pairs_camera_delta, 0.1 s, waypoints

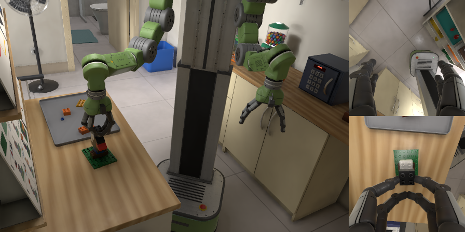R -275 57 1097, -7 84 53, 82 -25 52, 25, tips 18 -20 145, 18 21 146, -18 5 141, -18 -5 141. L 325 24 1102, -7 85 53, -96 -20 18, 126, tips 18 74 147, 18 -74 147, -18 -74 147, -18 74 147. Base. Camera 781, 7 -85 -53

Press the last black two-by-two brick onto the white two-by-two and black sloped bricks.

R: position x=-2 y=+2 z=+1 grip=-15 thumb thumb_x=+0 thumb_y=+27 thumb_z=-13 index index_x=+0 index_y=-38 index_z=-20 middle middle_x=+0 middle_y=-21 middle_z=-13 ring ring_x=+0 ring_y=+21 ring_z=-13 | L: position x=+0 y=+0 z=+0 | base forward=+0 left=+0 turn_left=+0.1
